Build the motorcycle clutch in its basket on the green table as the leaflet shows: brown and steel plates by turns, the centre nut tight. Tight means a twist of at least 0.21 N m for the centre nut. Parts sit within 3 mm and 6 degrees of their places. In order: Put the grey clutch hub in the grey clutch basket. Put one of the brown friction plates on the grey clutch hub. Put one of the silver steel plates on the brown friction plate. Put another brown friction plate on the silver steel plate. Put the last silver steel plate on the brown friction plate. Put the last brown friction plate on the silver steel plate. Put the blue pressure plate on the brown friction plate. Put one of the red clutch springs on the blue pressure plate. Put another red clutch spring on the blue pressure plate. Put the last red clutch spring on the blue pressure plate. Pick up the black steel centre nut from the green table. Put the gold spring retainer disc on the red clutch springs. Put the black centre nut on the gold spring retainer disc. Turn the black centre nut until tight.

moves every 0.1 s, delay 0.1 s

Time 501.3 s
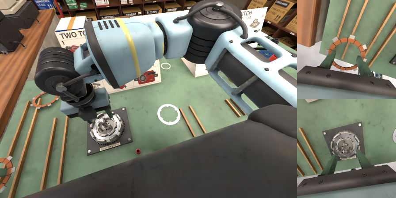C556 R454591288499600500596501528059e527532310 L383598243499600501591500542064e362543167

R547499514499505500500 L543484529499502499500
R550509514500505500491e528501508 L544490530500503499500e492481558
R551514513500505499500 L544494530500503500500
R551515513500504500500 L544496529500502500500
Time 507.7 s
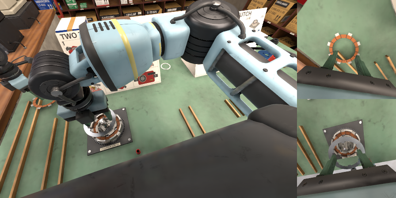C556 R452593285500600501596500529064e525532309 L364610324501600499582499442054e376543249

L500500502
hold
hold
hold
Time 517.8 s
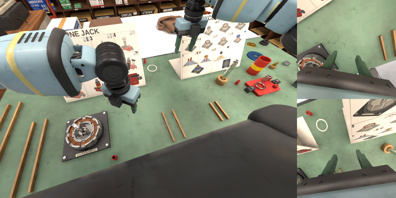C556 R536577365500600499597500525058e588529311 L474597298500600500593500463058e402530270

B497469500
B497468500
B497466500
B497465499
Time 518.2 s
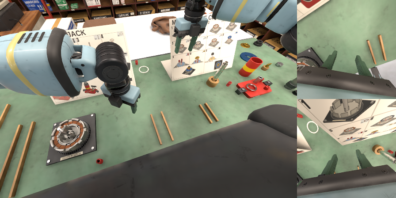C556 R536577366500600499597500525058e588529311 L474597298500600500593500463058e401530270

B497464499
B497463499
B497463499
B497462500
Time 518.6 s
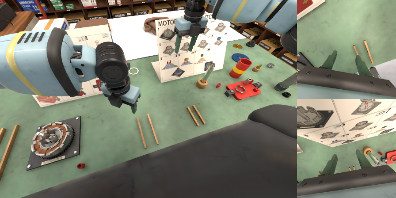C556 R536577365500600499597500525058e588529311 L474597298500600500593500463058e401530270

B497462500
B497461499
B497460499
B497460499
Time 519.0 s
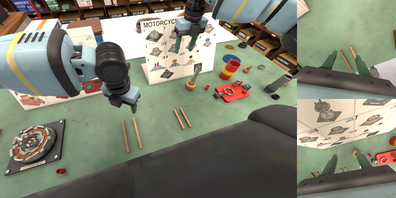C556 R536577365500600499597500525058e588529311 L474597298500600500593500463058e401530270

B497461499
B497461500
B497460500
B497460499
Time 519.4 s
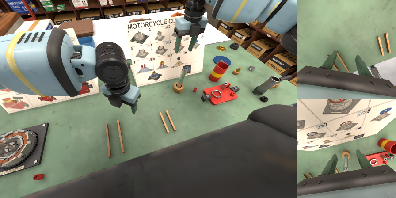C556 R536577366500600499597500525058e588529311 L474597298500600500593500463058e401530270

B497461499
B497462499
B497463500
B497464500
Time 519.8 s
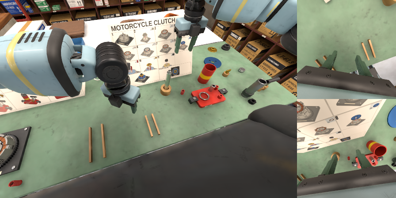C556 R536577365500600499597500525058e588529311 L474597298500600500593500463058e401530270

B497464499
B497465499
B497466499
B497468500
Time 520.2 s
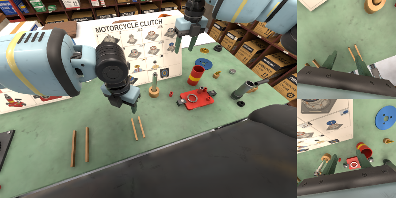C556 R536577365500600499597500525058e588529311 L474597298500600500593500463058e401530270

B498469500
B498471500
B498472499
B498473499
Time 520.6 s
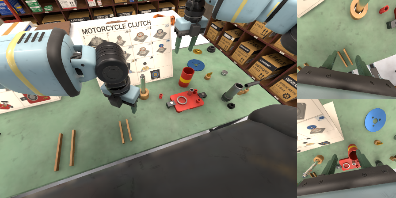C556 R536577365500600499597500525058e588529311 L474597298500600500593500463058e402530270

B498475499
B498477500
B498479500
B498481500
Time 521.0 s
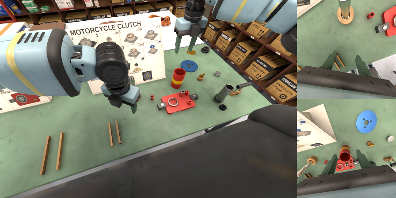C556 R536577365500600499597500525058e589529311 L474597298500600500593500463058e402530270

B499483500
B499485500
B499487499
B499489499
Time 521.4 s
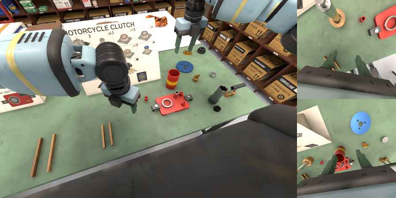C556 R536577365500600499597500525058e589529311 L474597298500600500593500463058e402530270

B499491500
B499493500
B500496500
hold
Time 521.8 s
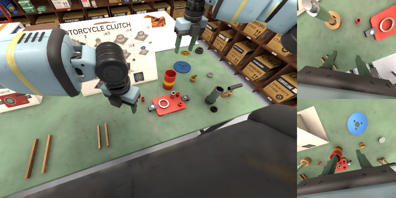C556 R536577365500600499597500525058e590529311 L474597298500600500593500463058e403530270

hold
hold
hold
R501502501500501500540 L502500501500501500472
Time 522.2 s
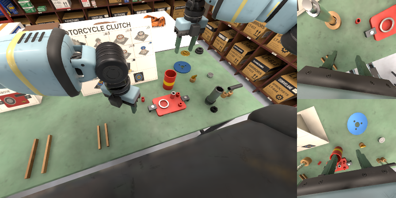C556 R536577365500600499597500525058e590529311 L474597298500600500593500463058e403530270

R504509506500505500540 L509498504500505500500
R507518512500509500540 L517495508500510500500
R510526517500513500529 L523487513500514500500
R512530521500515500500 L523481518500517500500
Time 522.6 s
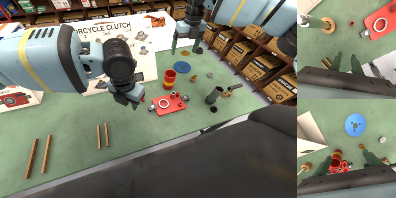C556 R539582369500600499599500516102e589531312 L479596301500600500588500453030e407530272

R513531522500516500500 L518486525500518500500
R513531522501517500500 L512498531500517501500
R513531522501517500500 L508512532500517501500
R513531522501516500500 L505522528500518500500
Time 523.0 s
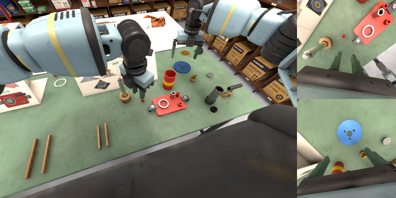C556 R544596379500600499600500490110e585537314 L486592313500600500573500431030e418530276

R511531521501516499500 L503530521500518500500e513518504
R510529519500515499500 L502533515501516500500e511516503
R508524514500512500500 L501528509501513500500
R505517510501508500500 L501520505500510500500
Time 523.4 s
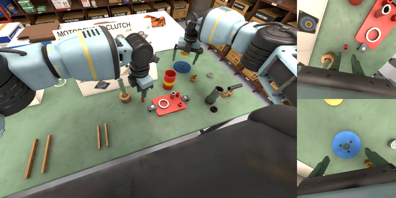C556 R549609388500600499594500467110e577545316 L488605321500600500553500415030e425538278

R503509505501504500500 L501511502500505500500
hold
hold
L499500500
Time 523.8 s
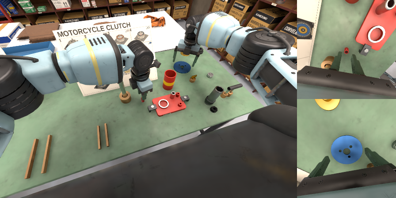C556 R550613389500600500593500462110e573548316 L488609322500600500547500412030e426541279

hold
hold
hold
R498504501498500496500 L501507501
R497508501497500492500 L502515501
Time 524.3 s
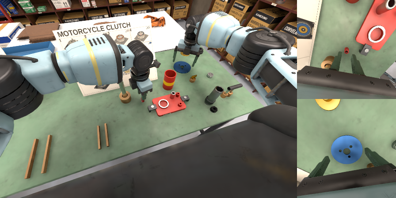C556 R550613390500600500593500462110e569548317 L488609322500600500548500412030e426542279

R496510500497499493500 L501517501500501500500
R499509500498499495500 L500514500
R500510500 L501512500
R501509499500500499500 L500512500
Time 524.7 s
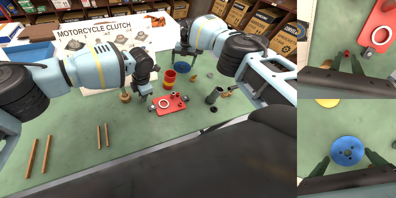C556 R549616390509600496592490463110e559551317 L488615322500600500547500412030e427545279

R503505499 L500508500
R506502499
R504502499501500503500
R503503499502500505500
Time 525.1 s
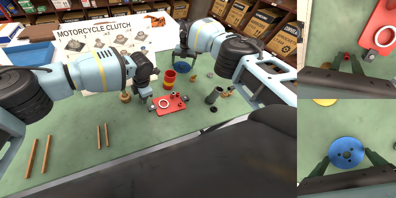C556 R550619389510599496592489463110e560552317 L488619323500600500547500412030e428547279

R502504499503500506500
R501503499503500506500
R500501499501501504500
hold
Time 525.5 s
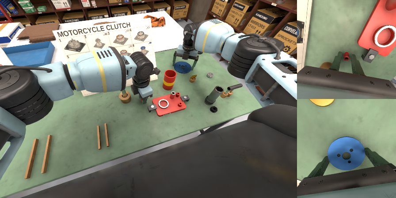C556 R551620389501600500593499463110e571552316 L488618323500600500547500412030e428547279

hold
hold
R500500500500500500485 L500500500500500500478
hold
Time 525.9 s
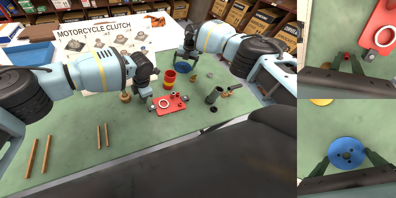C556 R551620389500600500593500462109e572552316 L488618323500600500547500412029e428547279

hold
hold
hold
hold
R500486499500498500500 L500486500
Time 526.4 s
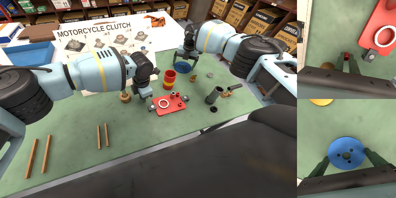C556 R551620389500600500593500462109e572552316 L488618323500600500547500412016e428547279

R500471496500496500500 L500471500e496481500
R500464487500494500500 L500466500500499500500e497478500
R500466476500492500500 L501468499500498500500e499480500
R500467468500491501500 L498471498500494500500e495484499
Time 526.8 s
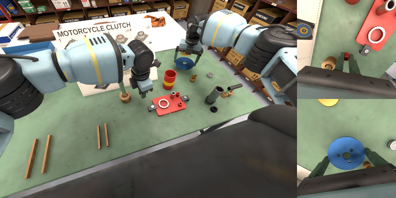C556 R551609385501600500595499469109e579546315 L488607323500600500548500412016e426541279

R499468462499490501500e540480485 L494474496500488500500e492485498
R498470458499489500500 L489479492500484500500
R498471456499489500500 L485483490500482500500
R499473455499489500500 L482488488500482500500
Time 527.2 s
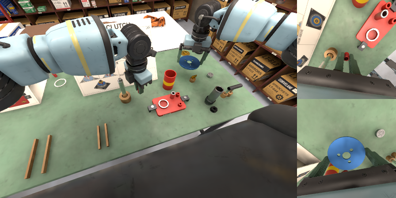C556 R551595368500600501599500485109e597537309 L485596320500600500564500423016e422534278

R499474455499489500500 L481489487500483500500
R498475454499489500500 L480491486500483500500
R498476454499489500500 L479493486500483500500
R499478454499489500500e518491484 L479494485499483500500e477491490
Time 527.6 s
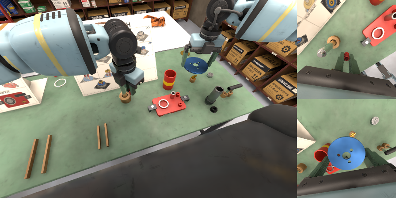C556 R550583345501600501600499503109e611533299 L475591313500600501584501445016e410530273

R498480454499489500500 L480495485499483500500
R499486460499491500500 L480495486500484500500
R499492469499493500500 L480496487500484500500
R499496481499496500500 L483498489500486500500
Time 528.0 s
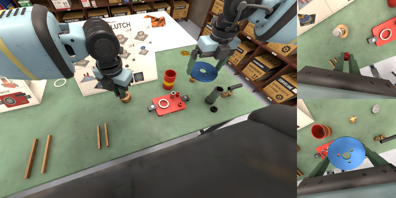C556 R550577330501600501599499516109e617531295 L467589308500600501594500465016e402527270

L487499491500490500500
R500499499 L492499495500494500500
hold
hold
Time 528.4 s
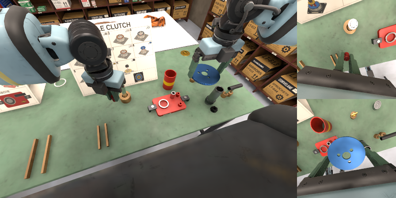C556 R550576326501600500598499518109e618531293 L462589304500600501598500479016e396526266

L500500500
B500501501
B501503502
B503506505
B504510507
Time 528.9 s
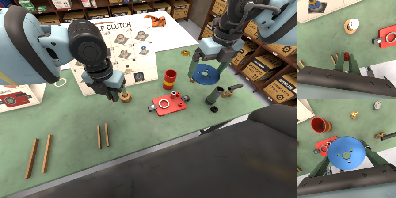C556 R549576326500600500598500518109e618531293 L462589304500600501598500478016e396526266

B505513509
B506516512
B506519514
B507521516
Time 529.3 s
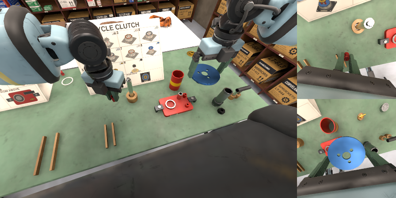C556 R549576326500600500598500518109e618531293 L462589304500600501598500478016e396526266

B509524518
B510526520
B510528521
B511531522
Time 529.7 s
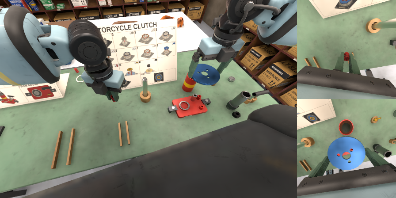C556 R549576326500600500598499518109e618531293 L462589304500600501598500478016e396526266

B511533524
B512534526
B513535527
B513537527
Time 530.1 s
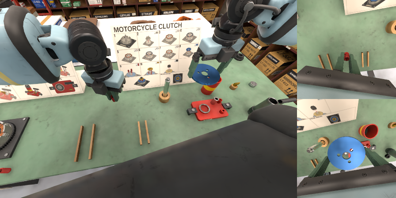C556 R550576326501600500598499518109e618531293 L462589304500600501598500478016e396526266

B513538528
B513538529
B513539529
B514539529
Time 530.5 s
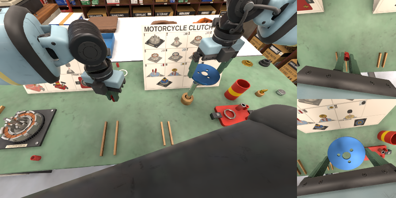C556 R550576326501600500598499518109e618531293 L462589304500600501598500478016e396526266

B514539529
B513538528
B513538528
B513537528
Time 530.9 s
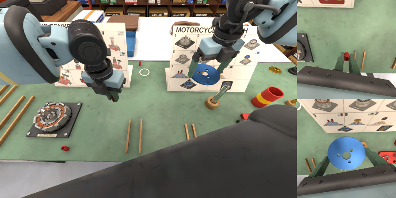C557 R550576326501600500598499518109e618531293 L462589304500600501598500478016e396526266

B513536527
B512534525
B512533524
B511531523
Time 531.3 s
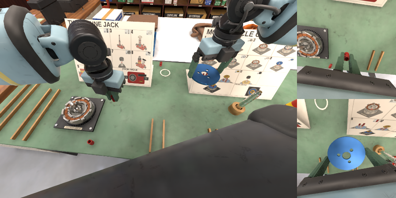C556 R550576326501600500598499518109e618531293 L462589304500600501598500478016e396526266

B510529522
B509526520
B509524518
B508522516
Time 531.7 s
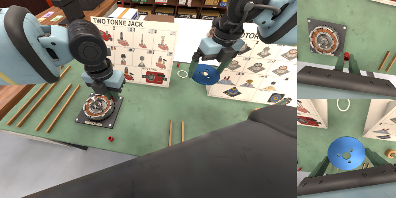C556 R550576326501600500598499518109e618531293 L462589304500600501598500478016e396526266

B507519514
B506516512
B505513510
B504510508
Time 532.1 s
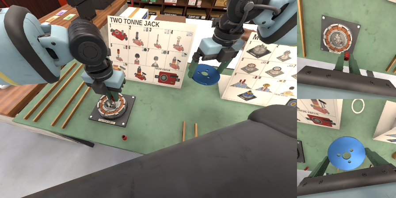C556 R550576326501600500598499518109e618531293 L462589304500600501598500478016e396526266

B502507505
B501504502
hold
hold
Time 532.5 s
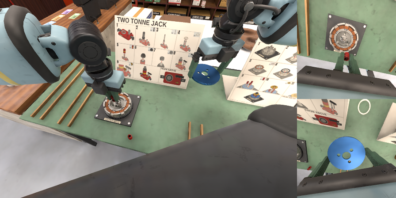C556 R550576326501600500598499518109e618531293 L462589304500600501598500478016e396526266

hold
hold
hold
R485502498500498500500 L486500502
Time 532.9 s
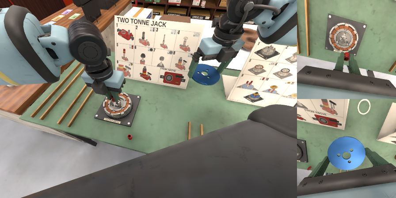C556 R550576326501600500598499518109e618531293 L462589304500600501598500478016e396526266

R470505495500496500500 L470500505
R458507493500494500500 L458501506
R452508493500493500500 L452500507
R450508493500493500500e460495525 L450500508e475500480
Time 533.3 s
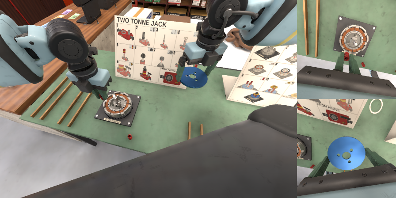C556 R533579324501600500596499526109e606530303 L446589307500600501598500478016e386528259

R449508492500493501500e459495523 L450500508
R449508492500492501500e456498521 L450500508
R450508492500492501500e453501519 L450500507
R450508492500493500500e453502516 L450500507499500500500
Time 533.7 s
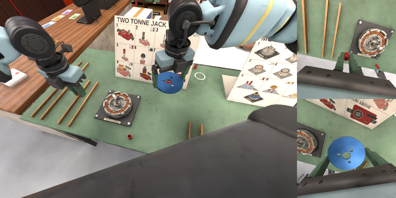C556 R513582321501600500593499536109e591529311 L426589310500600501598500478016e379528252

R450508492500493501500e452501512 L451500508
R450509492500493501500e453503509 L452501507
R450508492500493501500e451503506 L455499507
R449508492500492500500e451504503 L464500505
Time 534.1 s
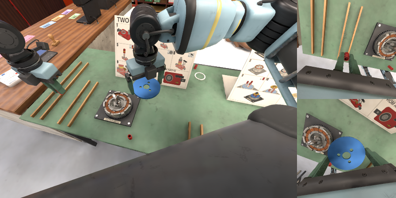C556 R490586317500600500589500546109e570530316 L405589313501600500598499478016e373530245

R450508492500492500500e449503499 L474500504
R452508492500493501500 L486500502e498500499
R454507494501494501500 Le499502500
R464507495500495500500
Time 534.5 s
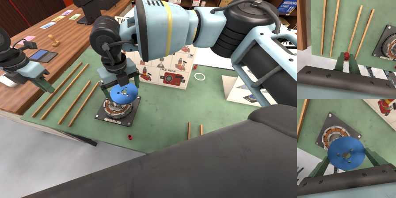C556 R469590314500600499583500556109e548532316 L395590315500600500598500478016e371530242

R473502496500496501500
R487502498
hold
hold
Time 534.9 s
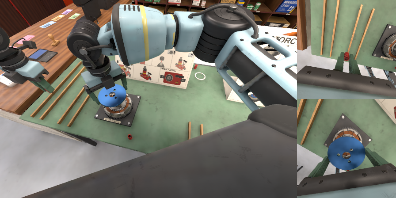C556 R459591312500600500580500559109e536534314 L396589315500600500598500478016e371531242

hold
R500500499
hold
hold
hold
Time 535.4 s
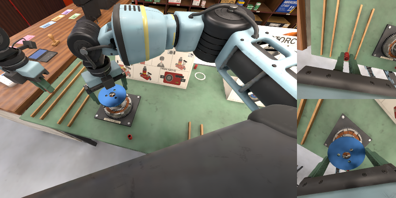C556 R459591312500600500580500559109e536534314 L396589315500600500598500478016e371531242

R499506505501500499500
R499513509
R499519506
R500522502501500500500
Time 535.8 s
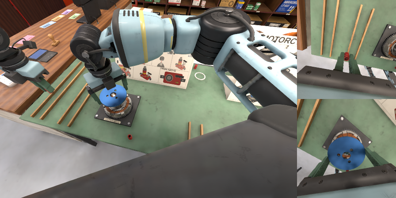C556 R459595315501600500580499559109e535536314 L396589315500600500598500478016e371531242

R500518500
R500513500
R500512500e500504500
R500513499e500505500
